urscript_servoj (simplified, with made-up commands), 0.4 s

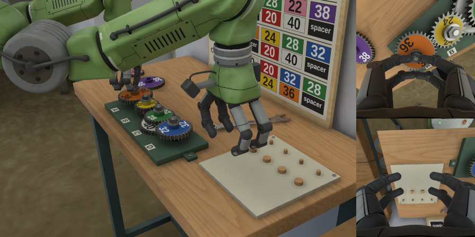R joints 29 -15 59 66 124 143 5, 432 -388 106, 0 0 -100, 0 100 0, 55, tips 19 -35 135, 18 35 135, -18 35 135, -18 -35 135. L joints -25 -29 65 67 134 128 -149, 402 51 61, 0 0 -100, -61 -79 0, 12, tips 19 14 131, 18 -14 131, -18 -6 128, -18 6 127. Torso joints 807. Base. Camera 92 -864 466, 39 79 -47, 88 -47 -7
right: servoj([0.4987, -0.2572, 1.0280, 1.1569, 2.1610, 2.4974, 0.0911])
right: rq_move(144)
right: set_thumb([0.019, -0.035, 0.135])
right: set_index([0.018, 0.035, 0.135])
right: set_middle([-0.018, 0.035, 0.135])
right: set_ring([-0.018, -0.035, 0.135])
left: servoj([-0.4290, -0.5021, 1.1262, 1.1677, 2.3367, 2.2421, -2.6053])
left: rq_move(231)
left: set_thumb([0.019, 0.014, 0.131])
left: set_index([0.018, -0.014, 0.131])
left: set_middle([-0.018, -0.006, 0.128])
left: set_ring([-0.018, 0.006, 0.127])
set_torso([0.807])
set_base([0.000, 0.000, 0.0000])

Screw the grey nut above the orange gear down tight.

right: set_middle([-0.018, 0.035, 0.136])
left: servoj([-0.4189, -0.5096, 1.1557, 1.1357, 2.3469, 2.2268, -2.8089])
left: rq_move(255)
left: set_thumb([0.019, 0.008, 0.128])
left: set_index([0.018, -0.003, 0.125])
left: set_middle([-0.018, -0.003, 0.126])
left: set_ring([-0.018, 0.004, 0.126])
set_base([0.000, 0.000, -0.0001])
